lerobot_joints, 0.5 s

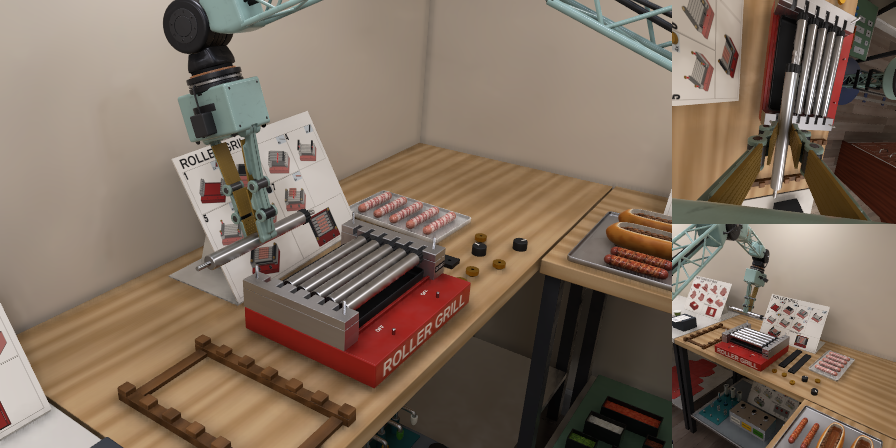R joints -16 60 53 6 85 104, 911 291 202, -34 1 -94, -94 -1 34, 24. Torso joints 178. Base. Camera 195 1043 688, 54 -73 -42, -80 -60 1
{"j1.pos": -16.1, "j2.pos": 60.3, "j3.pos": 53.5, "j4.pos": 6.0, "j5.pos": 85.0, "j6.pos": 104.0, "grip.pos": 13, "t1.pos": 178.4, "forward.pos": 0.0, "left.pos": 0.0, "turn_left.pos": 0.0}

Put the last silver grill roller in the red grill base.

{"j1.pos": -8.7, "j2.pos": 68.6, "j3.pos": 41.1, "j4.pos": 5.3, "j5.pos": 104.4, "j6.pos": 98.5, "grip.pos": 0, "t1.pos": 178.4, "forward.pos": 0.0, "left.pos": 0.0, "turn_left.pos": 0.0}
